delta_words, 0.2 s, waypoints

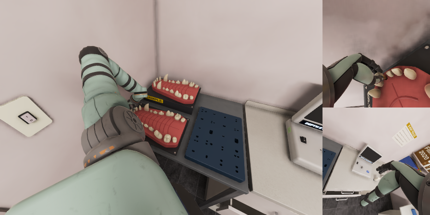R 463 -17 -2, 0 100 0, 85 0 52, 81, tips 13 -10 103, 18 89 104, 3 90 105. L -210 562 563, 0 100 0, 97 0 -26, 6, tips 12 -29 104, 20 -45 105, 5 -49 105. Base. Head 58 44. Camera 608, 0 69 72, 100 0 0

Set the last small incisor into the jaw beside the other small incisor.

R right 0 L down 12 away 1 ccw 1 close 6t502483493i497510496m500508496 B500500500
